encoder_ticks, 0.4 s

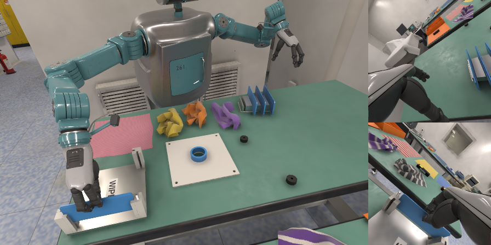R joints 90 73 -72 75 -115 57 -149, 611 -573 102, 7 -2 -100, 91 -40 7, 0, tips 15 39 124, 21 52 126, 3 53 125. L joints 39 65 1 135 65 -99 40, 452 342 159, 0 0 -100, -100 0 0, 96, tips 15 12 123, 21 -106 124, 4 -106 125. Torso joints 195. Base. Camera 975 -535 503, -70 42 -57, 56 83 -8
3070,2875,1226,2903,744,2693,354,0,15,39,124,21,52,126,3,53,125,2493,2791,2057,3579,2785,922,2502,96,15,12,123,21,-106,124,4,-106,125,195,0,0,2048

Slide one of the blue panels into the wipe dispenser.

3057,2875,1222,2903,741,2676,361,0,17,70,109,19,29,114,5,42,118,2493,2792,2057,3579,2785,922,2502,96,15,12,123,21,-106,124,4,-106,125,195,0,0,2048
